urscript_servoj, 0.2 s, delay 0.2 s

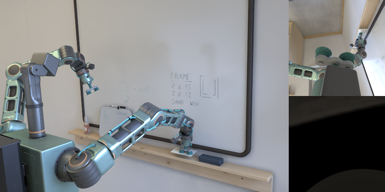R joints 116 9 19 52 18 -51 -19, 759 -247 994, 23 16 -96, 3 -99 -15, 0. L joints 159 26 57 84 67 -62 51, 493 156 1340, 19 -37 -91, 93 -24 29, 40. Torso joints 656. Camera -584 -1061 1592, 77 62 -17, 62 -78 -4
servoj([2.0263, 0.1596, 0.3280, 0.9020, 0.3186, -0.8892, -0.3273]) # right
rq_move(255) # right
servoj([2.7719, 0.4469, 0.9923, 1.4689, 1.1625, -1.0865, 0.8847]) # left
rq_move(0) # left
set_torso([0.656])

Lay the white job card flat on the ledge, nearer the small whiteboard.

servoj([2.0230, 0.1102, 0.3540, 0.9004, 0.3316, -0.8751, -0.2892]) # right
servoj([2.7651, 0.4920, 0.9658, 1.5164, 1.1204, -1.0127, 0.8121]) # left
